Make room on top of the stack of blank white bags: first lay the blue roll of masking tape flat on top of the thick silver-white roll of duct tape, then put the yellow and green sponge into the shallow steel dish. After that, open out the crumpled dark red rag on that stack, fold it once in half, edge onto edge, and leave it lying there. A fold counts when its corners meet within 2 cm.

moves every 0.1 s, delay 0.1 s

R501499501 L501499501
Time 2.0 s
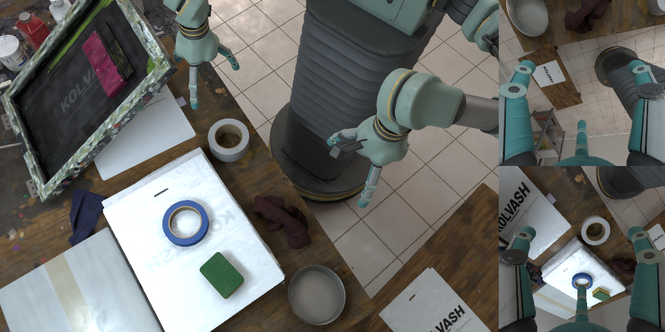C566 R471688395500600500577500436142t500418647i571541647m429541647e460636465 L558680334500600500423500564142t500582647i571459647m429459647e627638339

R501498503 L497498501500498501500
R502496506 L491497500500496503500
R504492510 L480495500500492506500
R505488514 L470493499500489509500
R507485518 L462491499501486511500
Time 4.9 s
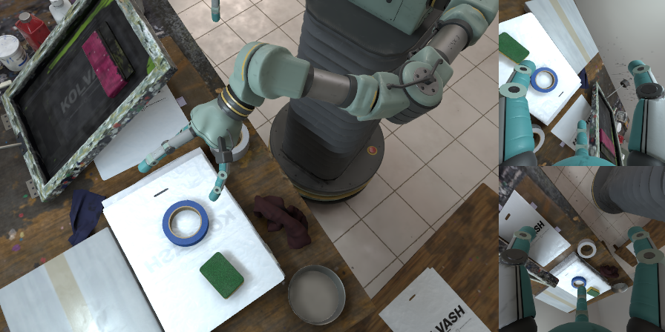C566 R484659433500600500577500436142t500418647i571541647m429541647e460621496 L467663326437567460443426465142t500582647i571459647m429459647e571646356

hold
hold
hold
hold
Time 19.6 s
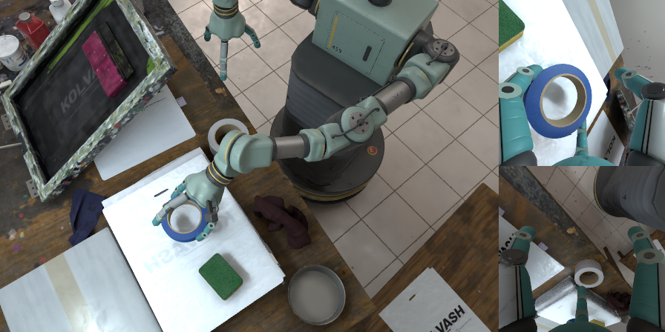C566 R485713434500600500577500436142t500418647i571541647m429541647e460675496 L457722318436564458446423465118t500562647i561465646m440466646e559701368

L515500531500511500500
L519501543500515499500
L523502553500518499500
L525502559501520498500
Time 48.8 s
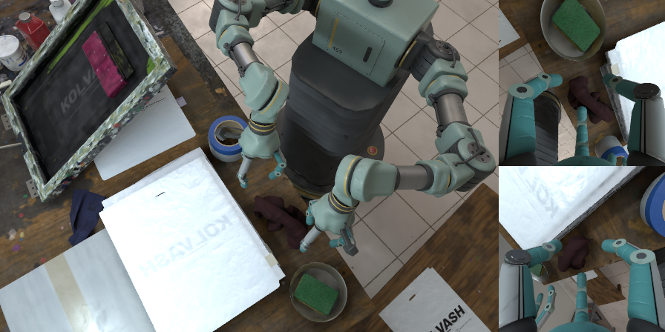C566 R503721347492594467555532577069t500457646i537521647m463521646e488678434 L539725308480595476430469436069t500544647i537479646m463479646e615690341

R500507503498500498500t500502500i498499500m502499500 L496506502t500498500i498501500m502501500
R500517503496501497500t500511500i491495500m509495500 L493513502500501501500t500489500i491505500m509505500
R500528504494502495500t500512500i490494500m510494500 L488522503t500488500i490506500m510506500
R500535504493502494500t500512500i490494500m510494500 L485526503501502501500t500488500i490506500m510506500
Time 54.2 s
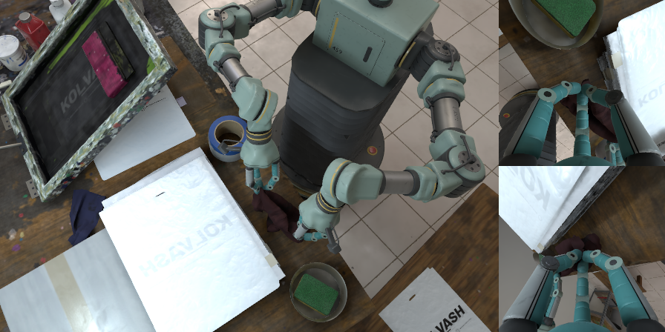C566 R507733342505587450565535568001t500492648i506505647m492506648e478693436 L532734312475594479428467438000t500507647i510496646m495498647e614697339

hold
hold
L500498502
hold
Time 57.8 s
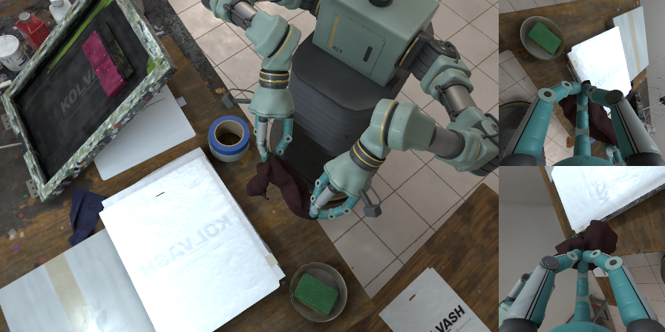C566 R509690345495574433545561565001t500492648i506505647m492506648e483669444 L534690313456582462438442447000t500507647i510496646m495498647e619678344

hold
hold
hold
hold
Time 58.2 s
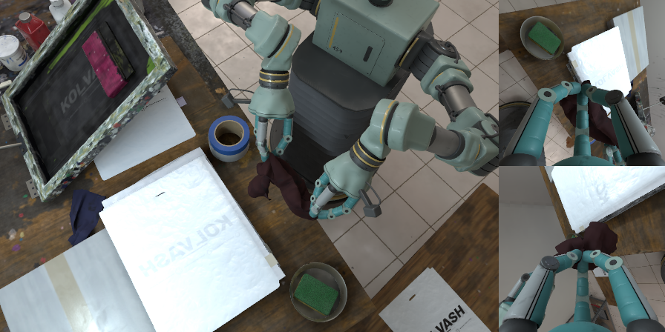C566 R509690345495574433545561565001t500492648i506505647m492506648e483669444 L534690313456582462438442447000t500507647i510496646m495498647e619678344

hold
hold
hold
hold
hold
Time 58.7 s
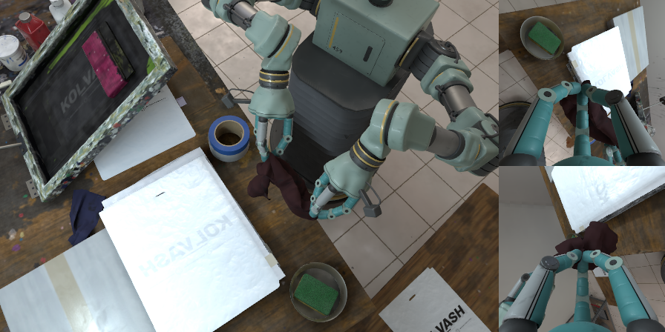C566 R509690345495574433545561565001t500492648i506505647m492506648e483669444 L534690313456582462438442447000t500507647i510496646m495498647e619678344

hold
R500499502498500501500 L500498501499501503500
R499499502495499502500 L500498501498501506500
R498499502491499504500 L500499500495501511500
R498499502488499505500 L501499499493501515500
R497498503485499506500 L501499498491501518500
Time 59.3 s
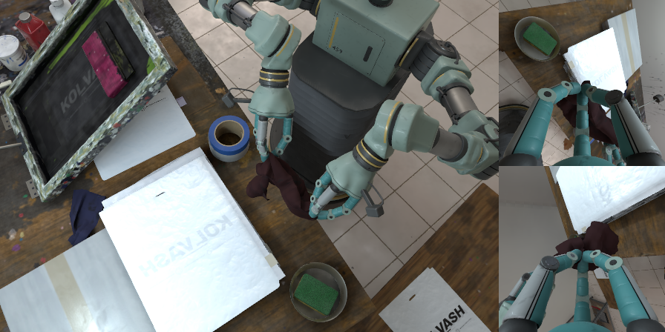C566 R509690345494570429542566562001t500492648i506505647m492506648e482670445 L534690313451577460442437449000t500507647i510496646m495498647e622680343

R497498503483498507500 L501498498491502520500
R496498503482498507500 L501498498490502521500
R497499502483498507500 L500498498491502521500
R497498502483498507500i492493495 L500499498491502520500
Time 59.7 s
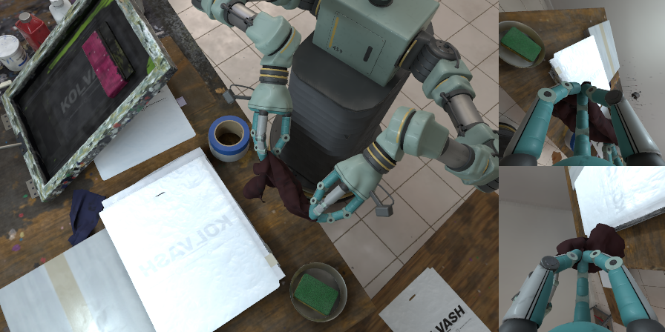C566 R507690345490556418536579549001t500492648i506505647m492506648e476674449 L534690312435560454456421458000t500507647i510496646m495498647e630690340

R497498502485499507500 L500499498491502519500
R498499502487499505500 L500499499493502516500
R499498503490499504500 L500498499494501512500
R500499502
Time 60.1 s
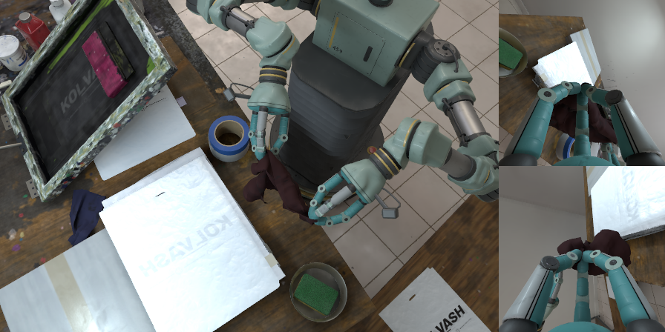C566 R507689345488541410530588536001t500492648i506505647m492506648e472679452 L533689310424542451473410466000t500507647i510496646m495498647e637702338

hold
hold
L500499502
hold
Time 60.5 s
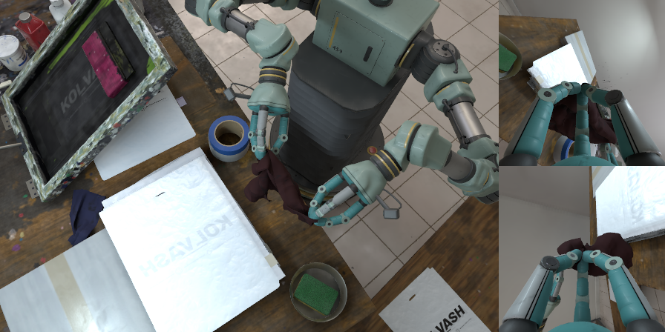C566 R507689345488537408529590533001t500492648i506505647m492506648e470681453 L533689310422538450476408468000t500507647i510496646m495498647e638704338

hold
hold
hold
hold
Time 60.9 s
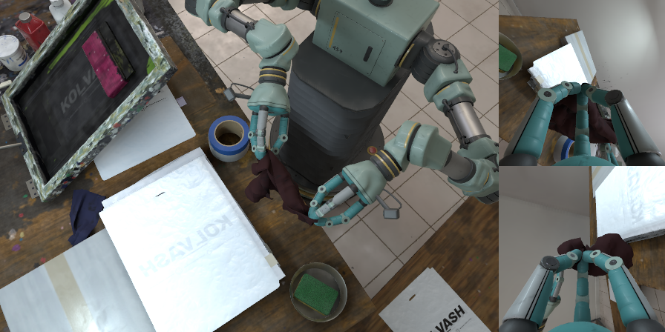C566 R507689345488537408529590533001t500492648i506505647m492506648e470681453 L533689310422538450476408468000t500507647i510496646m495498647e638705338

hold
hold
hold
hold
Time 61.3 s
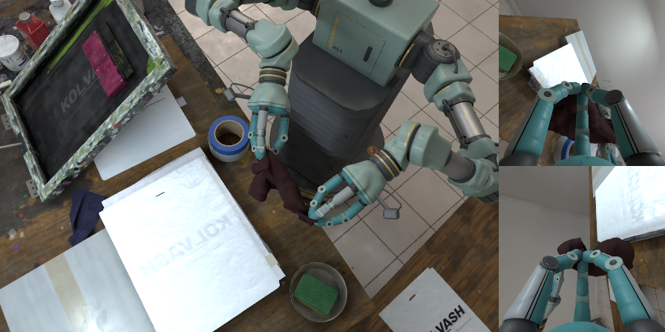C566 R507689345488537408529590533001t500492648i506505647m492506648e470681453 L533689310422538450476408468000t500507647i510496646m495498647e638705338

hold
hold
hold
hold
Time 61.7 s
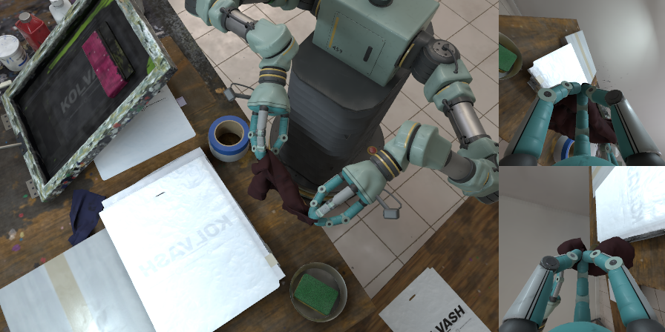C566 R507689345488537408529590533001t500492648i506505647m492506648e470681452 L533689310422538450476408468000t500507647i510496646m495498647e638704338

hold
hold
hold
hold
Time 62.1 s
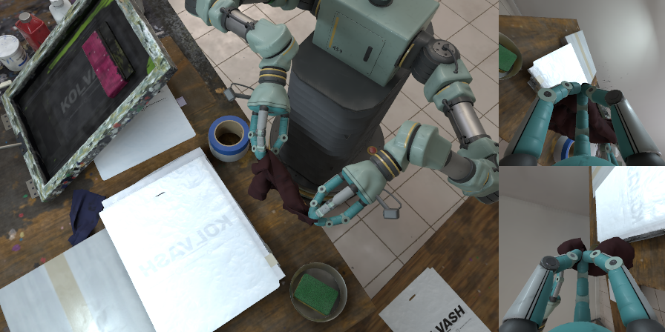C566 R507689345488537408529590533001t500492648i506505647m492506648e470681452 L533689310422538450476408468000t500507647i510496646m495498647e638704338

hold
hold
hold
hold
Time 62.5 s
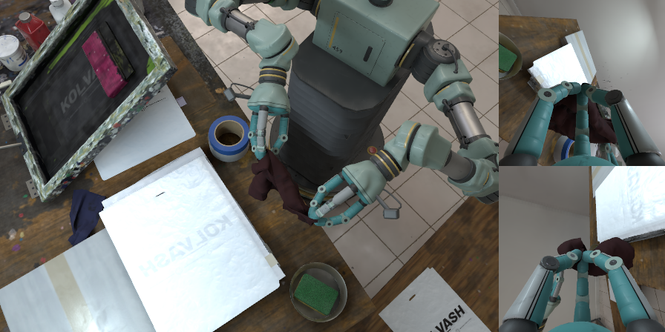C566 R507689345488537408529590533001t500492648i506505647m492506648e470681452 L533689310422538450476408468000t500507647i510496646m495498647e638704338

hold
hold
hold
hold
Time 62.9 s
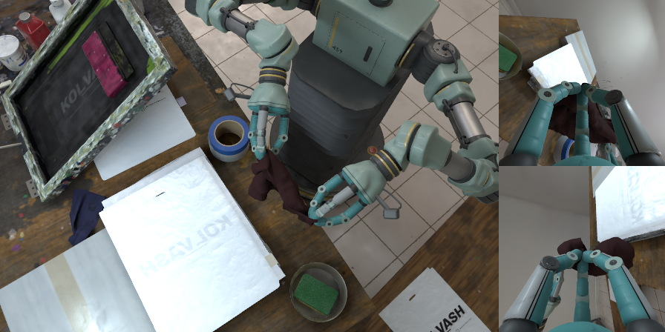C566 R507689345488537408529590533001t500492648i506505647m492506648e470681452 L533689310422538450476408468000t500507647i510496646m495498647e638704338

R498498504 L502498499
R496499507 L504498497
R494499509 L505498494
R494499509 L505498494
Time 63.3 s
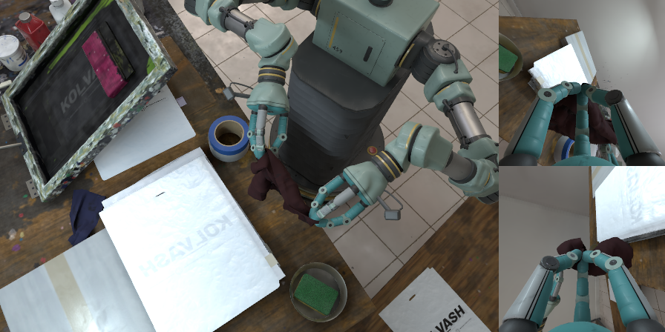C566 R506689345488537408529590533001t500492648i506505647m492506648e470681453 L534689309422538450476408468000t500507647i510496646m495498647e639705338

R496499507
hold
L501499501
R500498502
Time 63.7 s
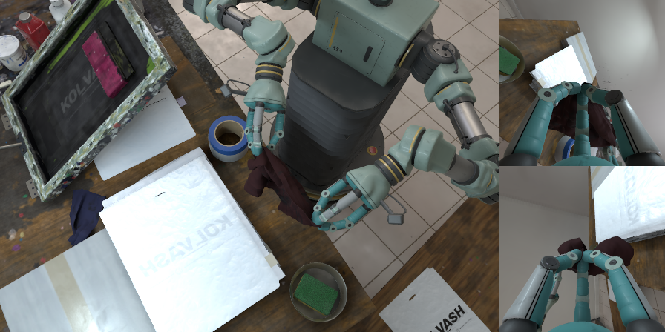C566 R505689347488537408529590533001t500492648i506505647m492506648e469681455 L535689308422538450476408468000t500507647i510496646m495498647e640705338

hold
hold
hold
hold
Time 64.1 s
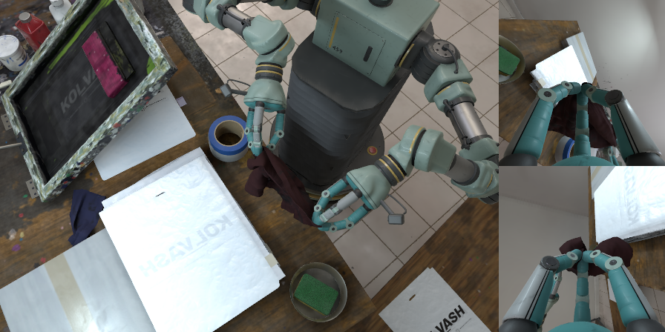C566 R505689347488537408529590533001t500492648i506505647m492506648e469681455 L535689308422538450476408468000t500507647i510496646m495498647e640705338

hold
hold
hold
hold
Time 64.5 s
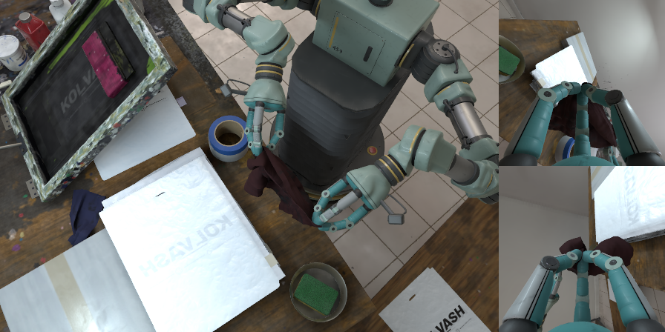C566 R505689347488537408529590533001t500492648i506505647m492506648e469681455 L535689308422538450476408468000t500507647i510496646m495498647e640705338

hold
hold
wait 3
R504506506501500500500 L504505505501500499500
R510514511502499499500 L508513509502500497500
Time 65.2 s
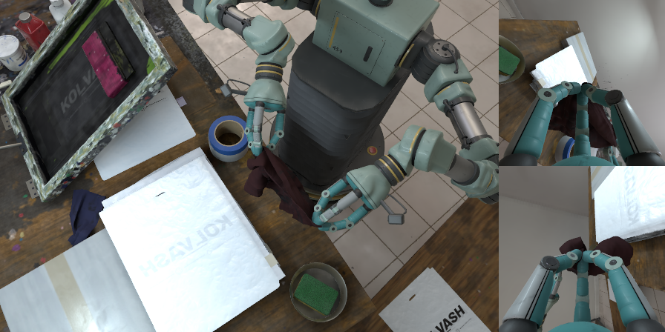C566 R505689347488537408529590533001t500492648i506505647m492506648e469681455 L535689308422538450476408468000t500507647i510496646m495498647e640705338

R517527518504498498500 L514524515503501494500
R523536523505498498500 L518532520504501492500
R527543526506497498500 L520539523505501490500
R528546526507497498500 L521543524505500489500
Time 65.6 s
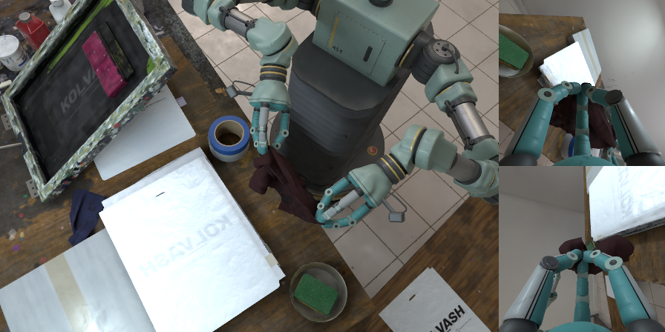C566 R509696351490541409529588536001t500492648i506505647m492506648e468683456 L538695311424543451472410466000t500507647i510496646m495498647e643707338

R526549524507498498500 L518546521505500489500
R521552519507499498500 L513548517505500490500
R512554510507500499500e499521489 L504552507505500490500
R503556501507501501500 L494554499504500491500
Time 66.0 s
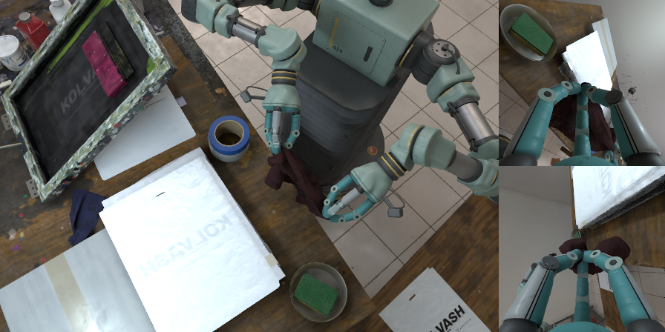C566 R517712359493547412530585543001t500492648i506505647m492506648e467688454 L545710318429554454462416461000t500507647i510496646m495498647e649710339

R494556493506502502500 L486555490504500492500
R489555489505503502500 L481554486503500493500
R486553486504503502500 L479552484503499493500
R485551485503503502500e502530488 L479550483502499494500
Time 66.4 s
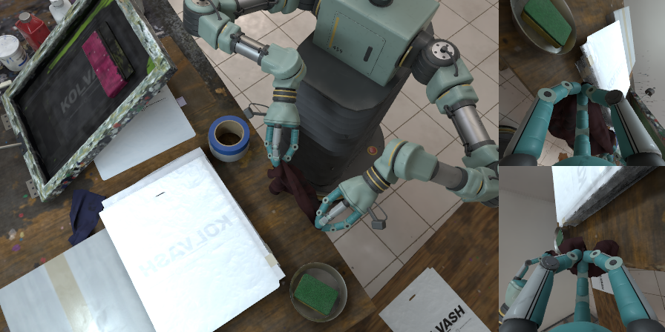C566 R517730358491553416530582549001t500492648i506505647m492506648e467696450 L542729316434562457454422457000t500507647i510496646m495498647e646716339

R485545484502503502500e502524490 L480544483
R485538485501502502500e503514492 L482536483500500497500
R486529486501501501500e503505494 L485527485
R488522488e503501495 L488519488
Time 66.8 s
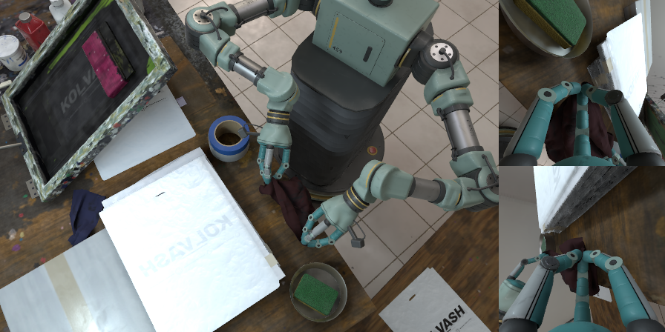C566 R512746352487556418530581550001t500492648i506505647m492506648e467704446 L536744310438567458451426455000t500507647i510496646m495498647e640722338

R491512492e502499497 L492512492
Re501501498
R499500500
hold
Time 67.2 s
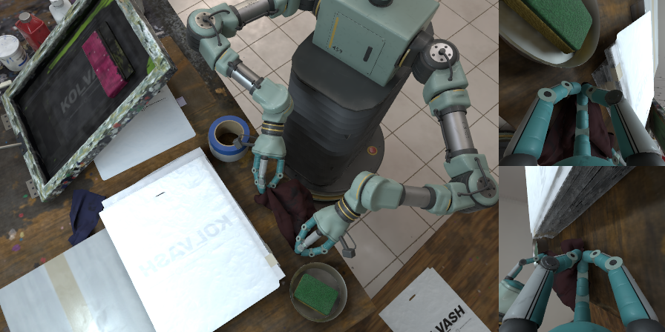C566 R509752348486556418530581551001t500492648i506505647m492506648e468704445 L532750306439567458450426455000t500507647i510496646m495498647e637725338

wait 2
R500498501t500507496i495495496m507494495
R500497501t500494499i506501499m496501498
R500495501t500480499i519508500m483508499
Rt500476499i522511500m479511499
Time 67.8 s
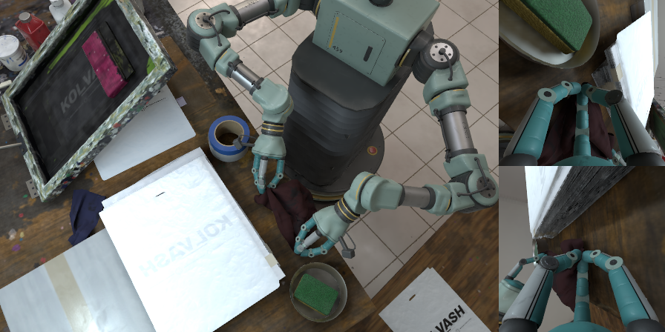C566 R509752348486556418530581551002t500491648i506505646m492506647e468704445 L532750306439567458450426455000t500507647i510496646m495498647e637725338

R500495502i519510501
R500495502i510506500
R499492502501501499500m496502500
R499489503504501498500i503502500
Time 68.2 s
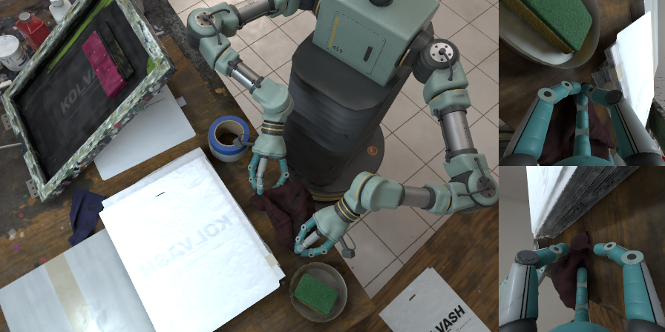C566 R509751348486556418530581551047t500468647i527515646m473516646e468703445 L532750306439567458450426455000t500507647i510496646m495498647e637725338

R498482504509502497500i501501500
R499476505513503495500e508468499
R498471505517505493500e512462497
R497470504519506492500e515461496
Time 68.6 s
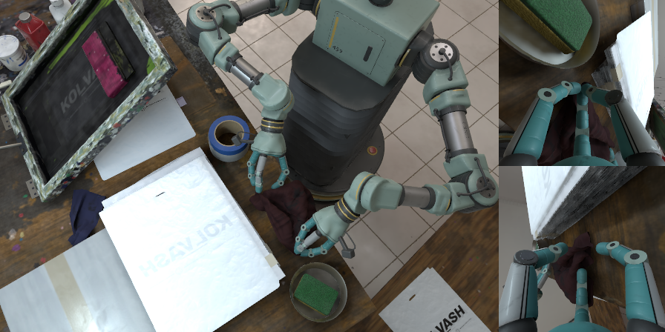C566 R508747349486562423533576556050t500467647i529517646m472517647e469697445 L532750306439567458450426455000t500507647i510496646m495498647e637725338

R495470502521506492500e517466493
R494472500521505491500e519472489
R494474498520505491500
R494477498519505492500
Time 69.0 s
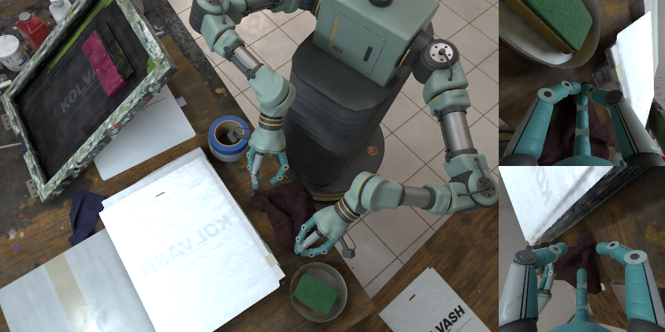C566 R507738350488579439542559569050t500467647i529517646m472516647e474686444 L532750306439567458450426455000t500507647i510496646m495498647e637725338

R495481498515504493500
R496486499511503495500
R498491500506502497500
L500498502
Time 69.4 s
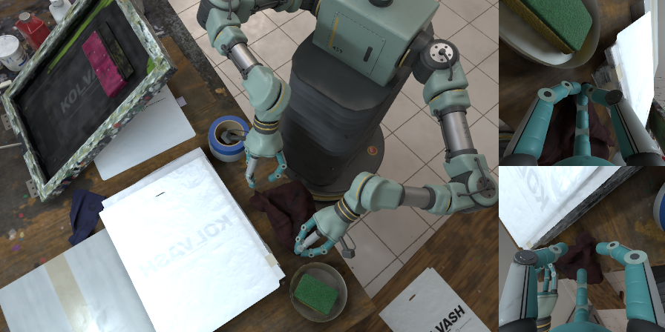C566 R505732349492589456550542576050t500467647i529517646m472516647e480680440 L532750306439567458450426455000t500507647i510496646m495498647e637725338

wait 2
R500499502500500500500
hold
R500499502500498500500t500505500i493496500m504498500
R499500502499496501500i491495500
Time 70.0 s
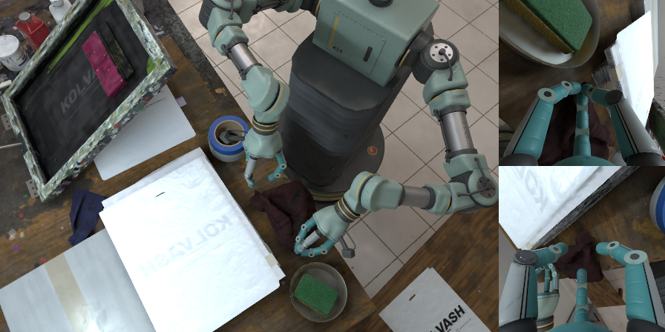C566 R505731349493591458551539577050t500467647i529517646m472516647e481679439 L532750306439567458450426455000t500507647i510496646m495498647e637725338

R498502501498491503500t500505500i496498500m504497500
R498504501497487504500t500505500i496498500m504497500
R497505501496483506500t500505500i498498500m504497500
R497506501495480506500m504498500
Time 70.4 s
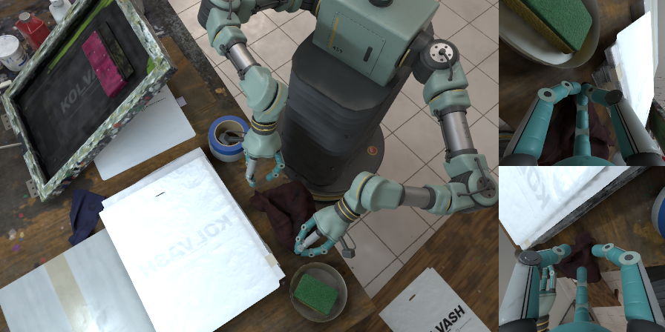C566 R505732349494590456544542580038t500473647i523513647m476514647e480680440 L532750306439567458450426455000t500507647i510496646m495498647e637725338

R497507501494478507500t500504498i495497498m505498498
R497507501494478507500t500501500i499500500m502499500
R497507501495478507500
R497506501495478507500
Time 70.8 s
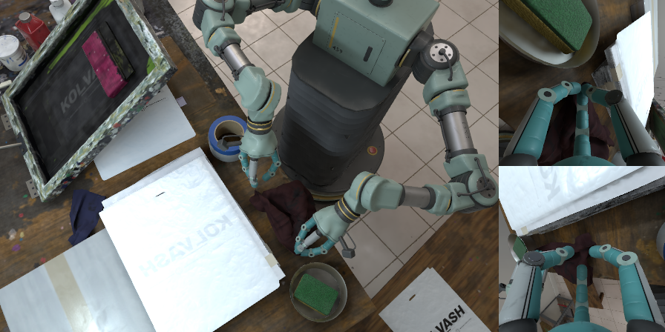C566 R504735349499587450522549585028t500478646i519511646m481511646e476684443 L532750306439567458450426455000t500507647i510496646m495498647e637725338

R497507501495478507500
R497507501494478507500
R496507501494478507500
R497507501495478507500
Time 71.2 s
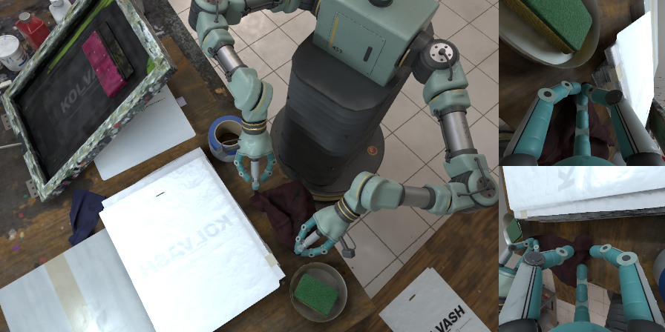C566 R503737348504584446497554584029t500477647i520511646m480511646e472687445 L532750306439567458450426455000t500507647i510496646m495498647e637725338

R497508501495478507500
R497508500495478507500
R498512500495481506500
R498516499496486504500
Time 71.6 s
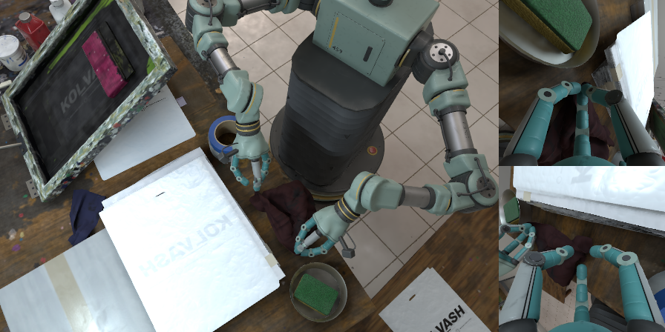C566 R502740348512581443473558577029t500477647i520511646m480511646e469692447 L532750306439567458450426455000t500507647i510496646m495498647e637725338

R501520498498492502500
R504520496499496501500
R506518494
R507516493
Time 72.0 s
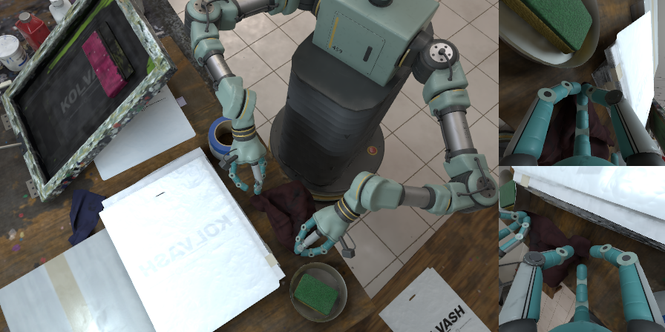C566 R502746347516580442461559571029t500477647i520511646m480511646e468697447 L532750306439567458450426455000t500507647i510496646m495498647e637725338

R506512495
R504507497
hold
R501500501
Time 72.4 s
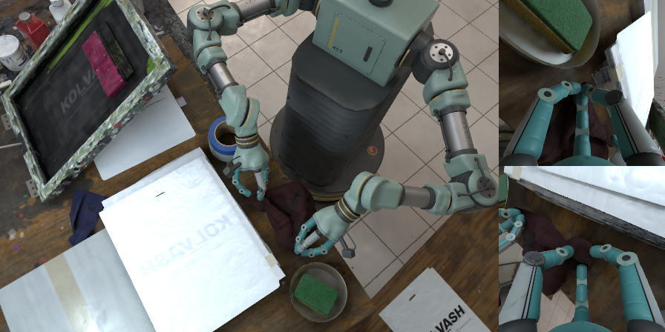C566 R504751345516580442461559570029t500477647i520511646m480511646e469700445 L532750306439567458450426455000t500507647i510496646m495498647e637725338

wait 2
Rt500502500i498499500m502499500
Rt500505500i496498500m504498500
R500500502
Rt500505500i496498500m504498500
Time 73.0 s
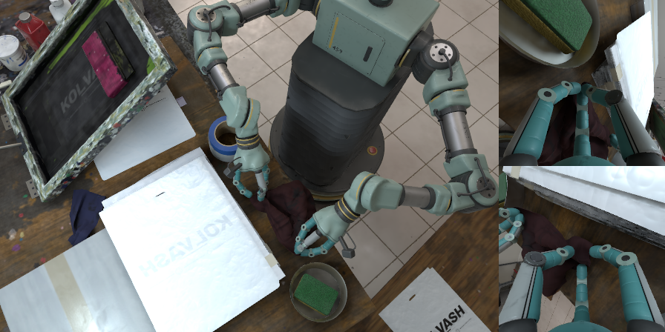C566 R504751345516580442461559570026t500479647i518511646m482511647e469700445 L532750306439567458450426455000t500507647i510496646m495498647e637725338

R501501502t500505500i496497500m504497500
R501500501t500505500i496497500m504497500
R501500501t500505500i496497500m504497500
R501500501t500505500i496498500m505498500
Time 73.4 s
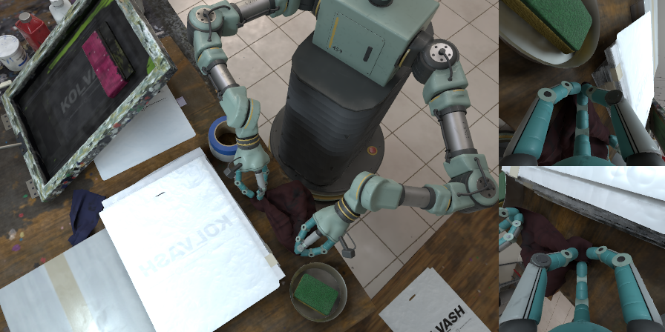C566 R505751345516580442461559570015t500485647i514508647m486508647e469700445 L532750306439567458450426455000t500507647i510496646m495498647e637725338

Rt500505500i496498500m505498500
R501500502t500505500i495498500m505498500
Rt500505500i495497500m505497500
Rt500505500i495497500m505497500
